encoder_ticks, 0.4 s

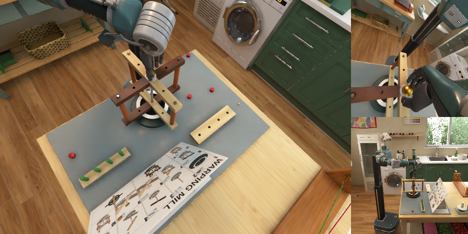R joints 94 35 -101 85 118 -93 -117, 503 -120 274, 17 -4 -98, -95 25 -18, 38, tips 15 20 124, 21 73 125, 4 73 125, -12 74 122, -27 76 110. Torso joints 898. Base. Camera 861 -227 726, -35 24 -91, 41 91 9
3114,2452,898,3020,3385,985,713,38,15,20,124,21,73,125,4,73,125,-12,74,122,-27,76,110,898,0,0,2048

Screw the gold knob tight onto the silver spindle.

3126,2397,881,3038,3272,870,347,38,15,20,124,21,73,125,4,73,125,-12,74,122,-28,75,110,898,0,0,2048
